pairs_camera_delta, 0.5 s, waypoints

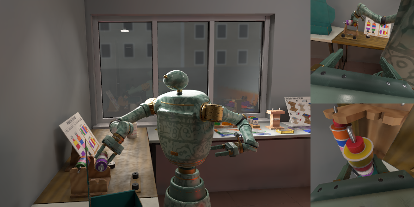R -277 293 1227, -53 74 -41, 66 67 34, 59. L 346 277 1375, -99 17 4, 2 -11 99, 110. Base. Camera 1419, -2 -99 -14

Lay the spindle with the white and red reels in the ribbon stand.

R: position x=-12 y=+31 z=+8 rotation rx=-3.0 ry=+8.7 rz=-5.8 grip=-8 | L: position x=+0 y=-1 z=+0 | base forward=+0 left=+0 turn_left=+0.0
